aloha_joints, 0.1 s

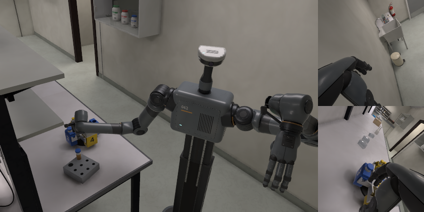R joints -6 22 49 90 -18 -93 74, 185 -736 191, 0 -2 -100, -60 -80 2, 60, tips 17 8 124, 27 85 125, 6 85 125, -13 40 66. L joints 54 93 -8 114 93 -96 39, 504 336 657, 0 0 -100, -100 0 0, 96, tips 17 13 122, 29 -106 123, 6 -107 125, -18 -107 121. Torso joints 915. Base. Camera 1189 210 1238, -79 -31 -53, -40 91 6
[0.936, 1.623, -0.148, 1.994, 1.616, -1.674, 0.675, 1.00, 0.017, 0.013, 0.122, 0.029, -0.106, 0.123, 0.006, -0.107, 0.125, -0.018, -0.107, 0.121, -0.104, 0.390, 0.863, 1.567, -0.310, -1.626, 1.292, 0.63, 0.017, 0.008, 0.124, 0.027, 0.085, 0.125, 0.006, 0.085, 0.125, -0.013, 0.040, 0.066, 0.915, 0.000, 0.000, 0.000]

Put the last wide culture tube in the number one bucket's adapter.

[0.936, 1.623, -0.147, 1.995, 1.618, -1.675, 0.676, 1.00, 0.017, 0.013, 0.122, 0.029, -0.106, 0.123, 0.006, -0.107, 0.125, -0.018, -0.107, 0.121, -0.060, 0.347, 0.772, 1.583, -0.361, -1.672, 1.367, 0.62, 0.016, 0.008, 0.124, 0.027, 0.085, 0.125, 0.006, 0.084, 0.125, -0.013, 0.040, 0.067, 0.915, 0.000, 0.000, 0.000]
